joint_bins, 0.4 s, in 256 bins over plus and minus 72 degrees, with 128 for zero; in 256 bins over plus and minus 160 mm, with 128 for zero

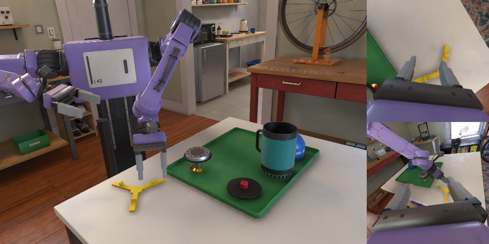R joints 127 78 44 138 126 7 -37, 420 -87 254, 45 85 -28, 87 -49 -9, 94. L joints 118 9 35 91 81 35 62, 592 72 68, 48 -9 -87, -19 -98 -1, 60. Torso joints 730. Camera 1281 4 506, -90 22 -37, 26 96 -6

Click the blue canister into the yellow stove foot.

128 128 128 128 128 128 128 255 147 146 117 145 129 130 129 162 128
